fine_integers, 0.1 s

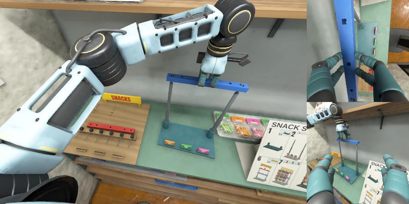R 331 -379 382, 74 67 -5, 67 -74 0, 112, tips 19 -66 131, 19 66 131, -19 66 131, -19 -66 131. L 537 -28 376, 17 -2 -99, -98 -5 -17, 22, tips 22 -2 127, 19 -40 133, -19 -39 133, -19 -1 123. Base. Head 20 46. Camera 128 25 663, 65 24 -72, 34 -94 0
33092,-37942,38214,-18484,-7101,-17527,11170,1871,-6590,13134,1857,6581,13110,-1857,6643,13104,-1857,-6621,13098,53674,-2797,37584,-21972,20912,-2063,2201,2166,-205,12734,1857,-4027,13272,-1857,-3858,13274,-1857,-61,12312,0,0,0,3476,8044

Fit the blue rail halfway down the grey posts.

33115,-37938,38197,-18487,-7112,-17531,11170,1869,-6623,13063,1857,6608,13055,-1857,6647,13104,-1857,-6614,13103,53709,-2747,36970,-21975,20906,-2058,701,2149,-1083,12230,1857,-2441,13123,-1857,-2421,13109,-1857,-1181,11547,-3,-14,-1,3476,8041
